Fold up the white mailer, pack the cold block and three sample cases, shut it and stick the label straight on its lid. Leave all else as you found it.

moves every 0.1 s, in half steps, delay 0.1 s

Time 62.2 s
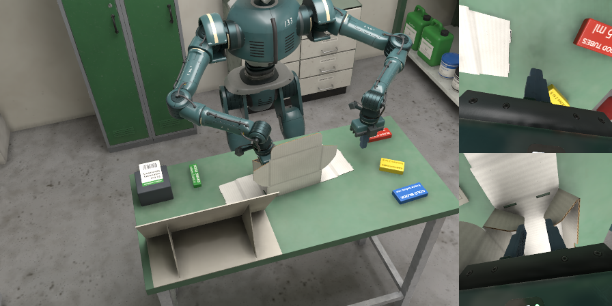C545 R514816536511599509471495595036e440754563 L606815565500600500595500530000e641751630

hold
L500516500499500486500
L500532500496498474500
L500542500496498467500
L502540499494498468500
L502536499496500478500
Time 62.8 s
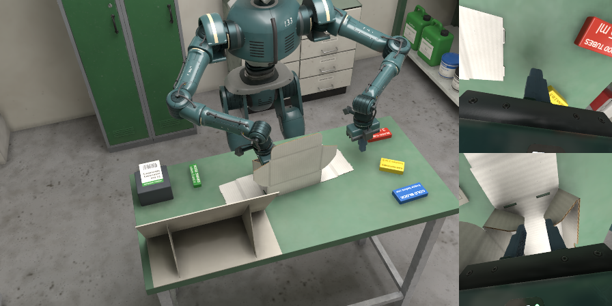C545 R514816536511599509471495595036e440754563 L607821565516599498594486531000e639753627

L500530500497500488500e490504487
L500526500e492506490
L497522499
L492514497
L487508494
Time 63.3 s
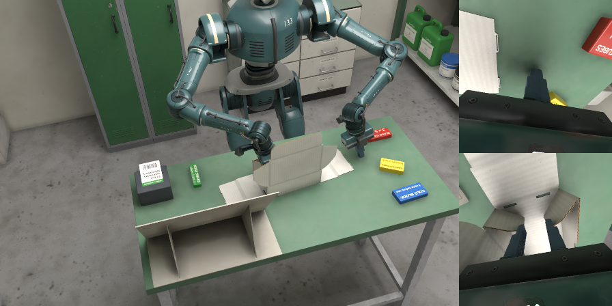C545 R514816536511599509471495595036e440754563 L607828565527596495592476532000e636756624

R496514500 L480508493
L473508491
L470508490
L473508491
L480502493
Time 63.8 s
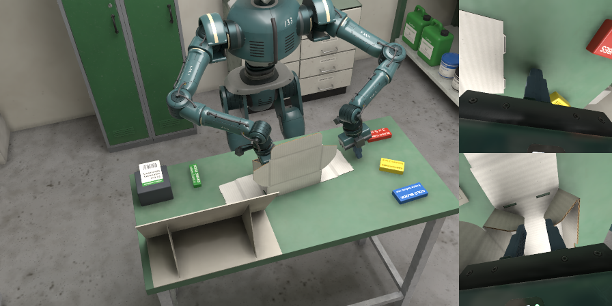C545 R514816536511599509471495595036e440754563 L603828564528596496591475532000e634757621

L485496495
L495486498500500506500
L499480498503500512500
L497480497505502524500
L492482497506502532500
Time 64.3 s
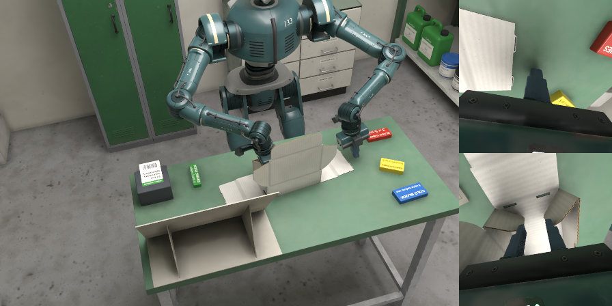C545 R514816536511599509471495595036e440754563 L601826563523597496593479532000e634756621

L490484496504500537500
L487488494500500539500
L484492493493500537500e519498531
L484496493491500536500
L477498492489500537500
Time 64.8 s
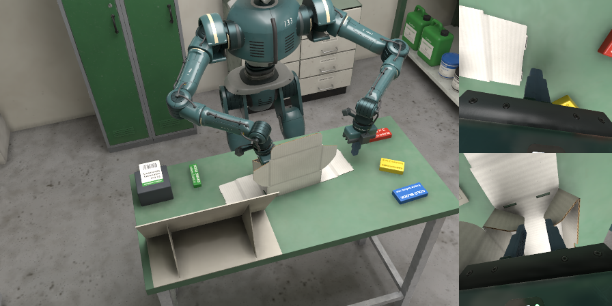C545 R514816536511599509471495595036e440753563 L598822562488599496595513530000e640755630

L474498489488500535500
L467496487491500527500
L463490489496500517500
L463480489499500507500
L468472491
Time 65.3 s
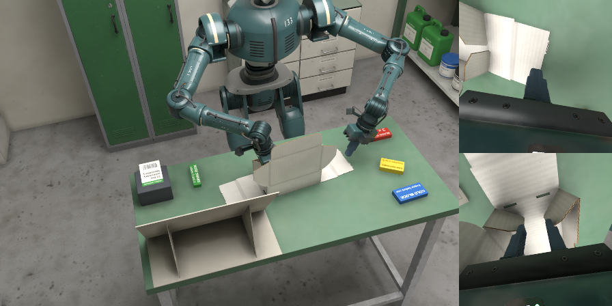C545 R514816536511599509471495595036e440754563 L590820560465593489589537528000e640758632

L472462490502500495500
L472460490504500490510
L465464488506500483500
L461470488507500475534
L463476487510502470500
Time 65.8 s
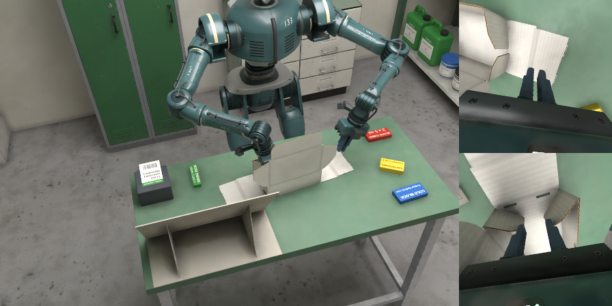C545 R514816536511599509471495595036e440754563 L582811557471595491591530529010e637755625

L466480490511502468540
L468488489509500468538
L465496488507500474500e449480443
L465508488505500485500
L464518486502500495507
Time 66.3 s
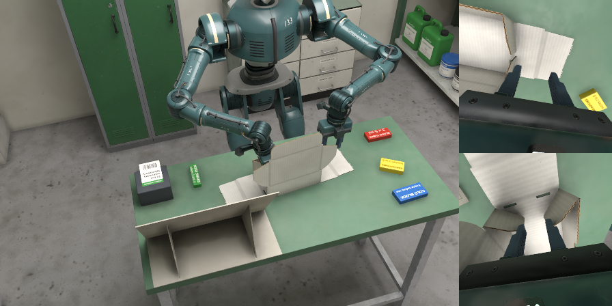C545 R514816536511599509471495595036e440754563 L572806554499600499595501530059e623749607

L465528488
L468530491
L478532494500500500500
R494514500501500502478 L487530494
R494524500 L494520496
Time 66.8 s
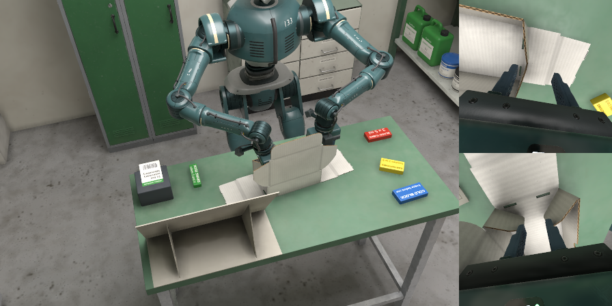C545 R514816536511599509471495595036e440754563 L565813552500600500595500530062e617753604

R496534501
R498534505 L500502500
hold
hold
hold
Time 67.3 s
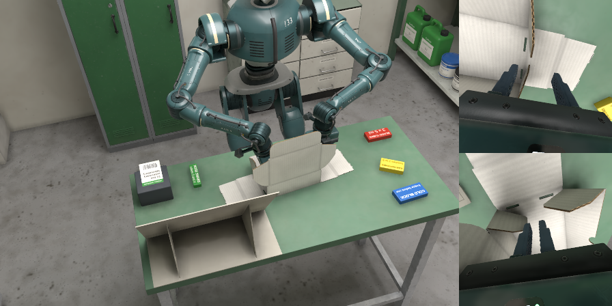C545 R514818534512599507471497596014e440754563 L564815552500600500595500530062e617754603

hold
hold
L500498500
hold
hold
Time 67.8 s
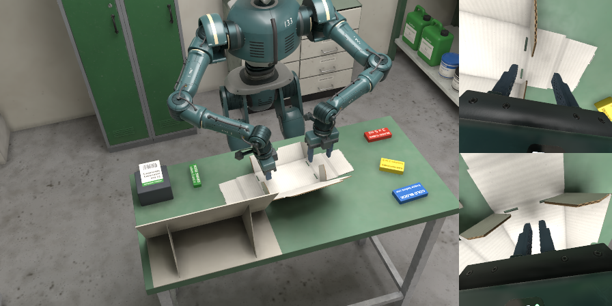C545 R513821536510599509471495595014e440756563 L564815552500600500595500530062e617754603

hold
hold
R499500503
R500498504
hold
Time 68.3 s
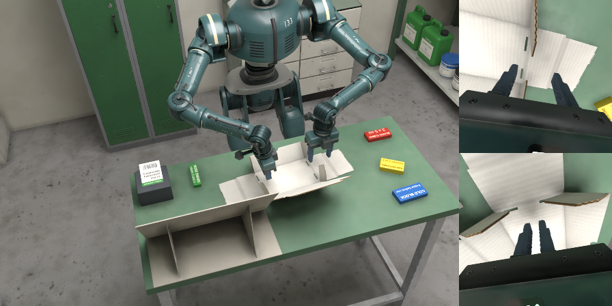C545 R513820536510599509471494595014e440756563 L564815551500600500595500530062e617754603

hold
hold
R500498500500500500522 L495482498500500500468
R500494500 L492464497500500500460
R500492500 L495452498500500500460
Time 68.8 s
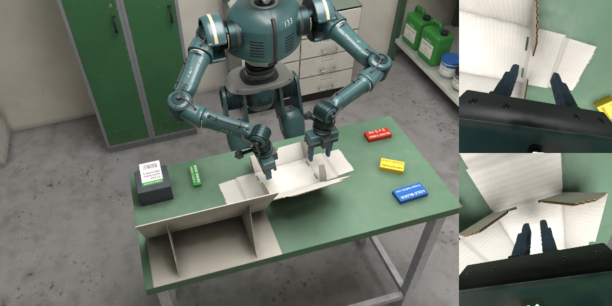C545 R513820536510599509471494595023e440755563 L563813551500600500595500530054e617754603

R500492500 L505452502500500500460
R500494500 L529466508500500500460
R500494500 L552482516e541484527
R500494500 L576496523e556488542
R500492500e501490497 L593500528e563492555
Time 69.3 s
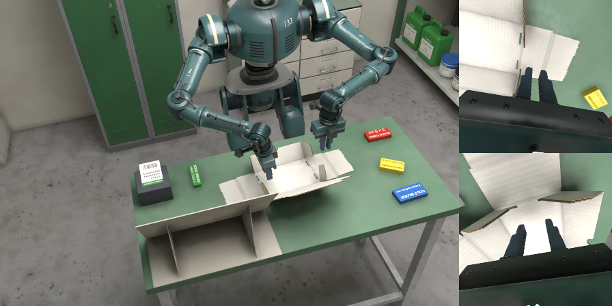C545 R513818536510599509471494595036e440755563 L570804554500600500595500530009e621749605

L600500529e561494562
L598500530e555494562
L594506529e548494561
L586512526
L566530521
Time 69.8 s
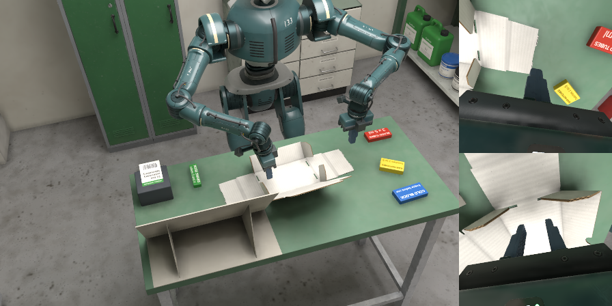C545 R513817536510599509471494595036e440753563 L598805562500600500595500530000e639747624

L549548515
L532550509
L519540505
L510522503
hold
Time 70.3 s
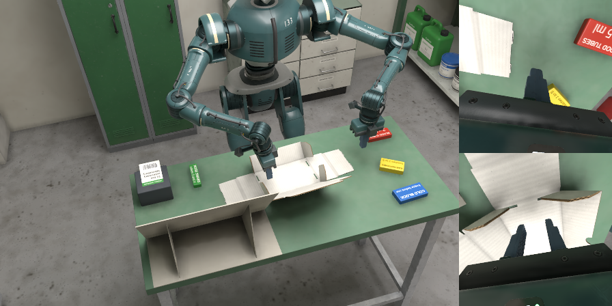C545 R513817536510599509471494595036e440753563 L606815565500600500595500530000e641750629

L500500500
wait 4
L500498500
hold
hold
hold
R512512502497498497532
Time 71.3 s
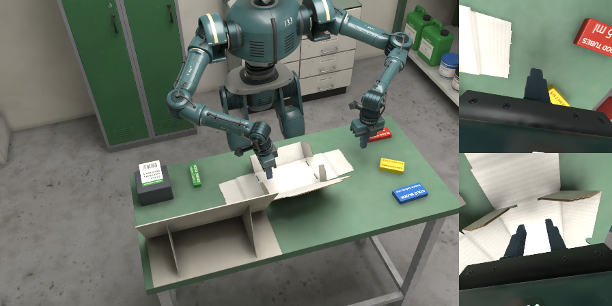C545 R513817536510599509471494595036e440753563 L606815565500600500595500530000e641750630

R524526506495496493500
R528534506496496491500
R526534505496496491500
R516532502
R505532502
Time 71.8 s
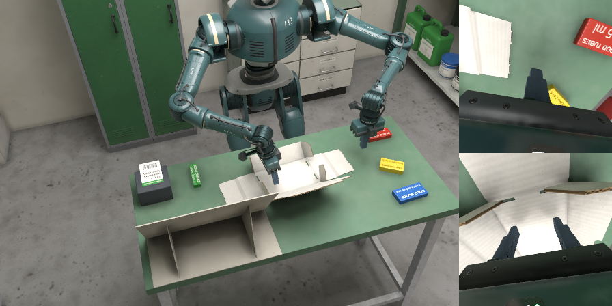C545 R518823537516599506468499595067e441757564 L606815565500600500595500530000e641750630

R500528500
R500524500
R500520500
R500528500500500500500 L502502499
R508530503 L515502500500502500500
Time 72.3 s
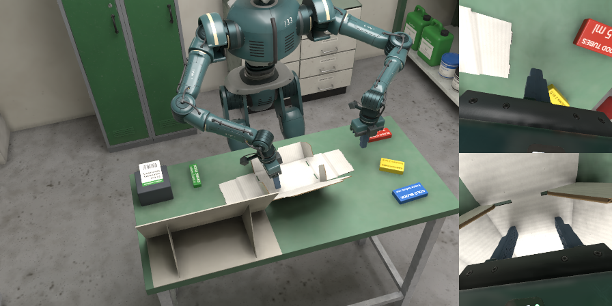C545 R519828537517598506467500595068e443760564 L606815565500600500595500530000e641750630

R516530509500502500500 L529502502500504500500
R529530514 L535502501500506500500
R540530520502504499500 L533502502500506500500
R547530526501504497500 L522502500
R548530528501504497500
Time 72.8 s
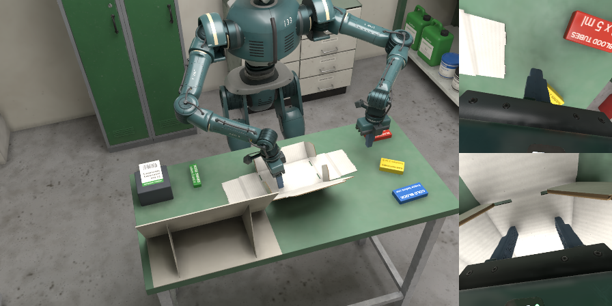C545 R524828539515599505470500595068e448761563 L613815566501600499597500526000e643749633

R548530528501504497500e532514498
R545530527501504497500
R537530524503504497500
R529530519
R519530514501502497500
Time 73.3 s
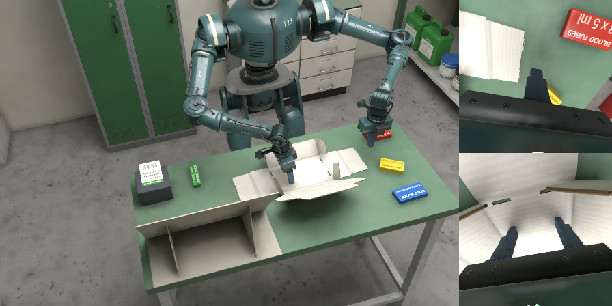C545 R533828543515599504472500596068e454761562 L614815566501600500597500526000e643750633

hold
hold
R506528510
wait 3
L503504497
hold
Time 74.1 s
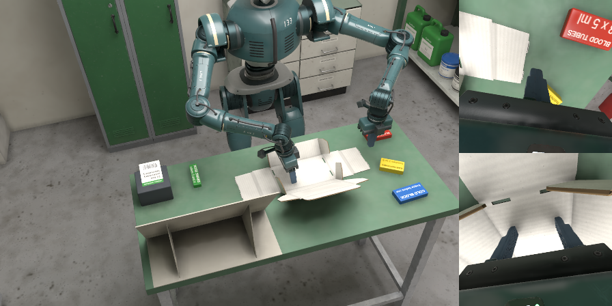C545 R535828543515599504473500596068e455761562 L613815566501600500597500526000e643750633

hold
hold
L500518496499500487500
L499536492496498474500e485506474
L496544491494498468500e481510469
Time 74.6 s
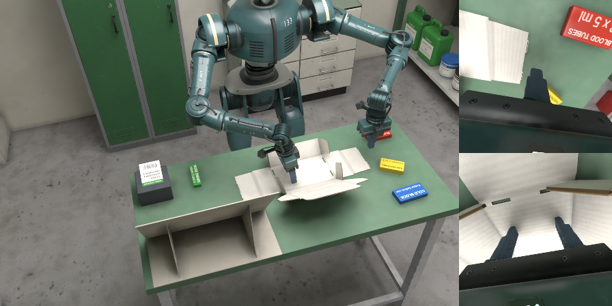C545 R535828543516599504473500596068e455761562 L614819565510600498596491527000e642750631

L496542491494498468500e482510471
L498538494496500478500e486514480
L500530496497500488500
L502528499
L499526498
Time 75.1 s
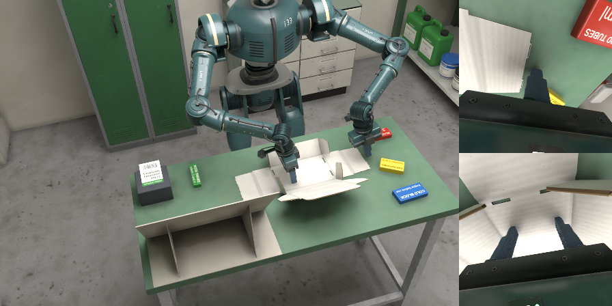C545 R535828543516599504473500596068e455761562 L613827564527596495593476528000e638754626

L492516497
L484512493
L475512491
L468512489
L473506491
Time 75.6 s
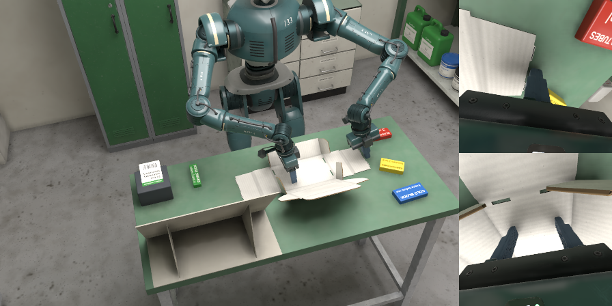C545 R535828543516599504473500596068e455761562 L611828564529596495592474529000e637755625

L483498494
L485490495499502509500
L487482494501502514500
L484478493504502526500
L482478492506502536500
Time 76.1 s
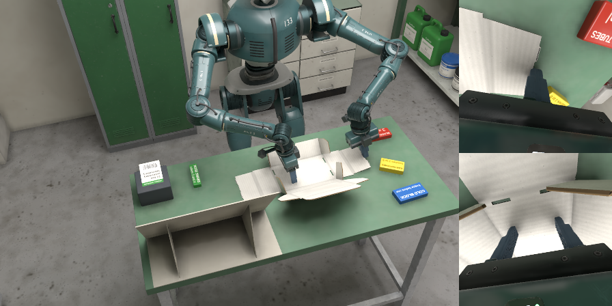C545 R535828543516599504473500596068e455761562 L610826563524597497594478528000e637754624

L475482491504502542500
L473488491500502543500
L470492490494502545500
L465496488492502544500
L458500487489500543500e509508522
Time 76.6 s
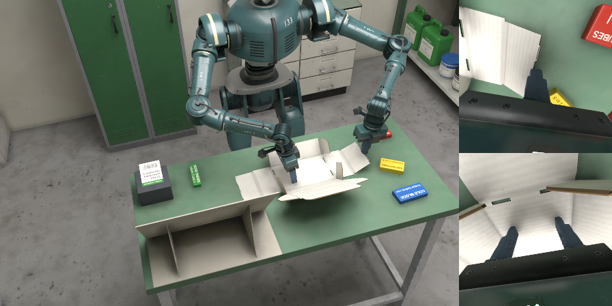C545 R535828543516599504473500596068e455761562 L605821562485599496595516525000e641754632

L465502488490498539500
L470496488492500529500
L468496489496500517500
L479496491499500507500
L492500497
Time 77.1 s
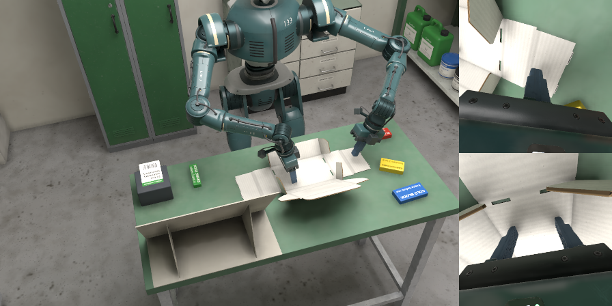C545 R535828543516599504473500596068e455761562 L597821560465593491590537524000e641756634

hold
hold
L522502502504502488500
L543502505509506473500
L554500506512508465500
L554498506513508463500
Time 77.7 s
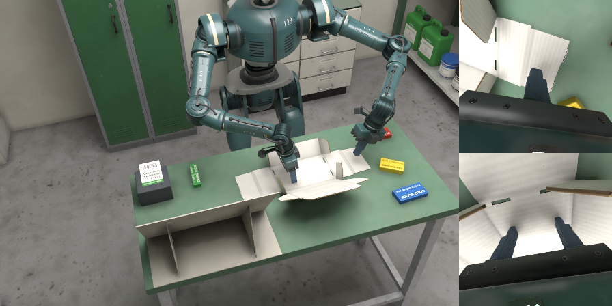C545 R535828543516599504473500596068e455761562 L602820561476597495594524523000e641754631

L552502505513508463500
L543508505513508463500
L532520504512506465500
L520530501512506470500
L511534500509504479500
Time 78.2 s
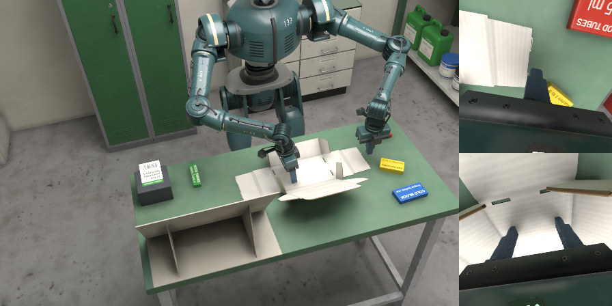C545 R535828543516599504473500596068e455761562 L613821563506600506598493518000e638752626

L504532500
L503530501501500497500
L499526498
L491516495
L484514493e490502487
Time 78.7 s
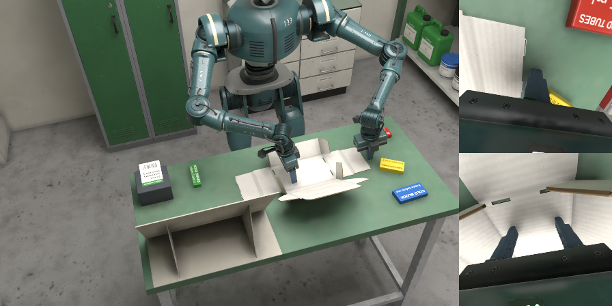C545 R535828543516599504473501596068e455761562 L614828563517598509597482516000e635755622

L475514493e490500487
L470512490
L473508491
L483502494
L490494497496502506500
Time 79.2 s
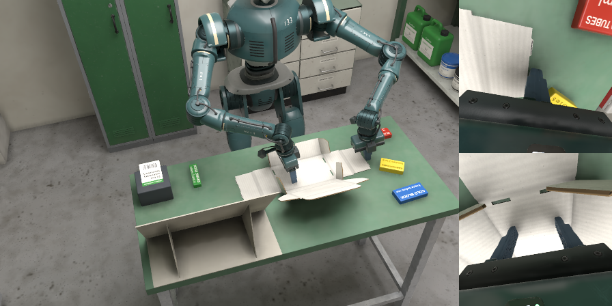C545 R535828543516599504473500596068e455761562 L611828562518598510597481516000e634754620

L495488498491504504500
L495486498480504504500
L495490498471504507500
L495494498465504510500
L495496498465504510500
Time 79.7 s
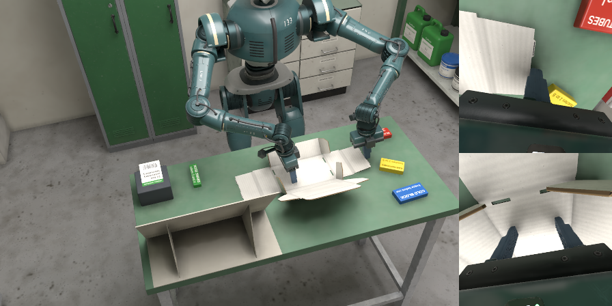C545 R535828543516599504473500596068e455761562 L611826562515599492598486517000e640753629

L494496496466502511500
L492496497467498513500
L492496497472490517500
L491496499480484521500
L491496499486480525500
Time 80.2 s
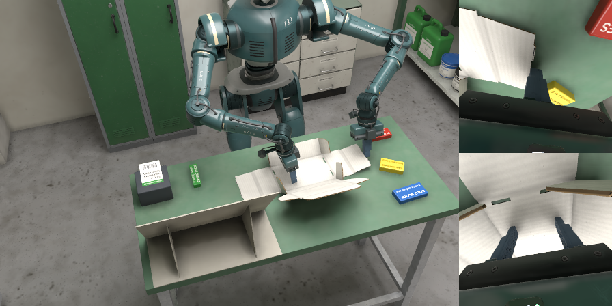C545 R535828544516599504473500596068e455761562 L611825562507594466598500521000e645754641

L490496497490478528500
L490494497491482532500
L488492496490490534500
L485490495489496537500
L483488494488498535500
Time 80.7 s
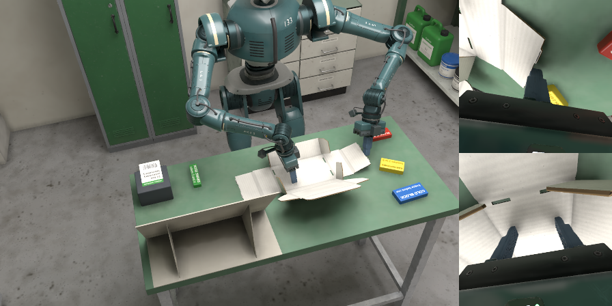C545 R535828544516599504473500596068e455761562 L610823562491590456590526534000e647754649

L487490494492500523500
L490496496496500510500
Le501494497
hold
L494502496
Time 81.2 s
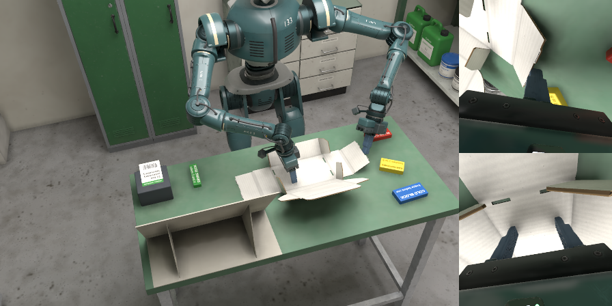C545 R535828544516599504473500596068e455761562 L608821562478584451585542533000e648752653

L492502497500502504500
L488498496498502518500
L483492494496504532500
L480492493498510538500
L478492494503516535500
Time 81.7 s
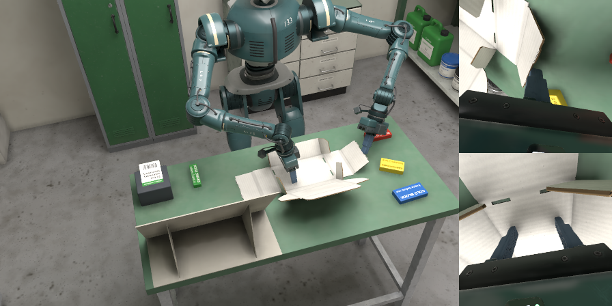C545 R535828544516599504473500596068e455761562 L607820561468581450580551531000e649752654

L474494493511522523500
L472498494519528510500
L474504493524528495500
L476506494526524485500
L478504494526518479500
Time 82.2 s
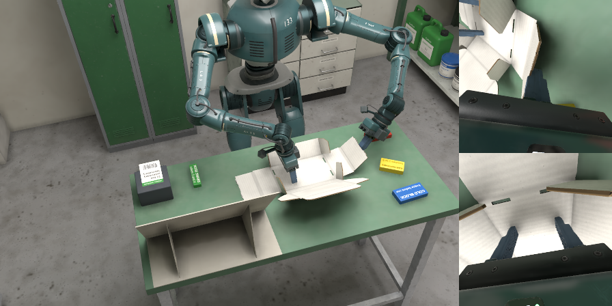C545 R535828544516599504473500596068e455761562 L600819561448581473578558523000e645755643

L481502495525514475500
L487502494517508483500
L492504497
hold
L499504498
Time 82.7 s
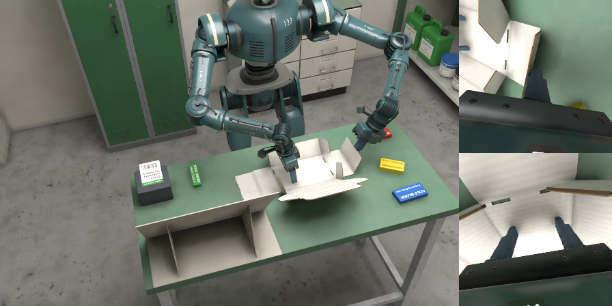C545 R535828544516599504473500596068e455761562 L597819560458590489587544523000e643754635

L497502499
L492494497501500497500
L485484495500500496500
L475474493502500495500
L471470492504500494500
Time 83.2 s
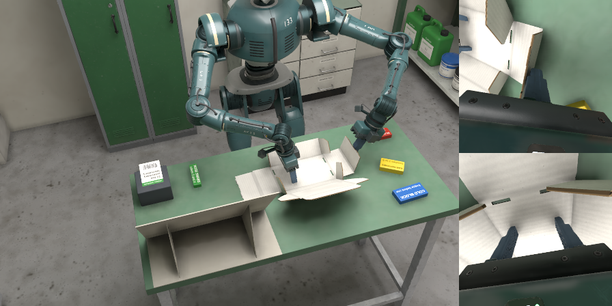C545 R535828544516599504473500596068e455761562 L595817559460591489588542523000e643753634

L464468491503500492500e491480473
L459470488503500490500e487482468
L452474487503500490500e483484464
L449478486503500492500
L447486487503500492500
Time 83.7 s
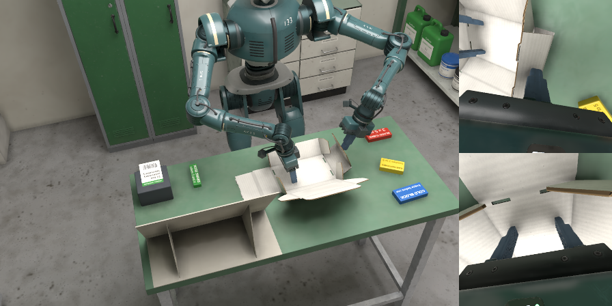C545 R535828544516599504473500596068e455761562 L584808556467594491591534524000e639748625

L447494485503500490500
L447502487503500490500
L452508487503500492500
L456514487502500495500
L461518490
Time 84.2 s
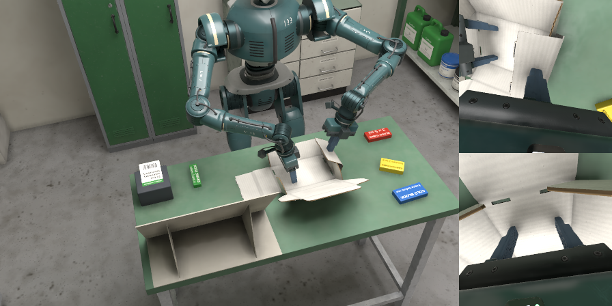C545 R535828544516599504473500596068e455761562 L571807553474596493593527525000e632748616

L468520491502500499500
L478516494
L500504500
L519488505
L536476509e522478517
